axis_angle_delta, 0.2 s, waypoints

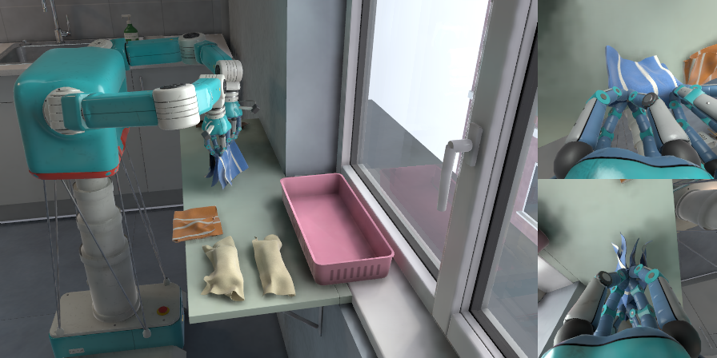R 418 -131 146, 4 13 -99, -40 91 10, 0, tips 0 -7 124, 11 0 124, 0 6 125, -4 0 122. L 452 -54 150, -6 -14 -99, 39 -92 10, 2, tips 0 6 124, 8 0 122, 0 -9 123, -9 0 124. Base. Camera 376 -1494 768, 12 88 -47, 99 -15 -1

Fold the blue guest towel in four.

right position: 1.1 -1.2 0.0; rotation: 0.00 0.01 1.00 6.5; thumb: 0.0 2.5 -1.8; index: -3.4 0.0 -2.6; middle: 0.0 -3.3 -2.9; ring: 3.0 0.0 -2.5
left position: 0.1 -0.9 0.0; rotation: 0.00 0.01 1.00 6.5; gripper: 0.0; thumb: 0.0 -2.6 -1.9; index: -3.0 0.0 -2.4; middle: 0.0 3.0 -2.3; ring: 3.2 0.0 -2.6
base: 0.0 0.0 0.0
